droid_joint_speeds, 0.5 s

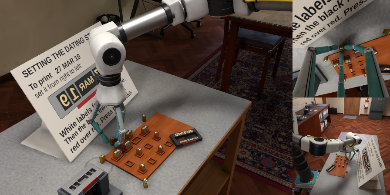R joints 84 21 -101 68 -91 74 19, 601 -31 25, 0 1 -100, -87 -49 -1, 24, tips 0 -19 200, 16 9 200, -16 9 200. Torso joints 379. Base. Camera 190 571 650, 37 -75 -55, -89 -45 0

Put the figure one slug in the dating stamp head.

[0.00, 0.00, 0.00, 0.00, 0.00, 0.00, 0.00, 0.93, 0.000, 0.006, 0.000, -0.003, -0.001, 0.000, 0.016, -0.007, 0.000, 0.000, 0.000, 0.000, 0.000]
